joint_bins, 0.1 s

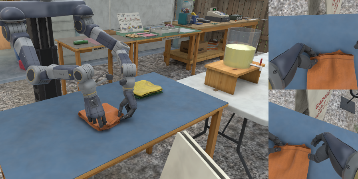R joints -2 58 -19 44 19 -85 38, 641 -73 74, -35 32 -88, 86 -25 -43, 36, tips 15 21 125, 24 72 126, 7 72 126, -10 40 66, -22 40 59. L joints 15 66 -75 46 66 -70 62, 617 72 29, -35 -46 -81, -77 -35 53, 1, tips 19 -42 123, 24 -59 126, 10 -57 125, -10 -43 56, -22 -42 51. Torso joints 566. Base. Camera 1411 -600 639, -66 63 -41, 68 73 3

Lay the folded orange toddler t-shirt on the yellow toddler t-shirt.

127 128 126 128 126 128 130 96 128 128 128 128 128 128 128 128 128 128 128 128 128 128 128 130 127 129 130 128 129 127 0 128 128 128 128 128 128 128 128 128 128 128 128 128 128 128 128 128 128 128
